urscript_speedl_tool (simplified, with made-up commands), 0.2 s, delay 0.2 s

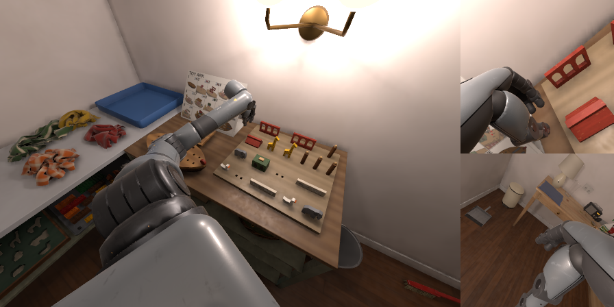R 562 272 -192, 0 100 0, 86 0 -50, 96, tips 17 -13 122, 29 106 123, 6 107 125, -18 107 121. L 90 479 699, -1 100 -1, -55 -1 -83, 25, tips 16 -26 124, 25 -67 125, 6 -68 125, -13 -41 66. Base. Head 52 46. Camera 613, 0 72 70, 100 0 0

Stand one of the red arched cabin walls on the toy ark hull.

right: speedl(in_tool([0.000, 0.000, 0.000, 0.00, 0.00, 0.00]), a=5)
right: rq_move(0)
right: set_thumb([0.000, 0.000, 0.000])
right: set_index([0.000, 0.000, 0.000])
right: set_middle([0.000, 0.000, 0.000])
right: set_ring([0.000, 0.000, 0.000])
left: speedl(in_tool([0.145, -0.178, 0.016, 0.00, 0.00, 0.00]), a=5)
left: rq_move(188)
left: set_thumb([0.000, 0.000, 0.000])
left: set_index([0.000, 0.000, 0.000])
left: set_middle([0.000, 0.000, 0.000])
left: set_ring([0.000, 0.000, 0.000])
set_base([0.000, 0.000, 0.00])
set_head([0.00, 0.00])
